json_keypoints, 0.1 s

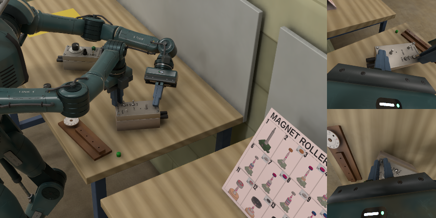R 427 108 81, 0 -1 -100, 63 78 -1, 13. L 562 111 82, -11 -83 -54, -99 14 -1, 0. Base. Camera 687 -1362 1247, -5 78 -63, 100 8 2
{"right": {"points": [427.5, 109.2, 201.0, 416.9, 95.4, 81.1, 438.0, 121.3, 80.9]}, "left": {"points": [575.5, 211.1, 146.9, 552.1, 112.7, 81.7, 571.9, 109.9, 81.8]}, "base": [0.0, 0.0, 0.000]}

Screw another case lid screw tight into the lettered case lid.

{"right": {"points": [428.9, 109.9, 199.9, 424.9, 92.9, 80.0, 431.4, 125.6, 79.8]}, "left": {"points": [575.2, 210.9, 139.9, 551.3, 113.7, 73.0, 571.1, 110.9, 72.9]}, "base": [0.0, -0.2, 0.000]}
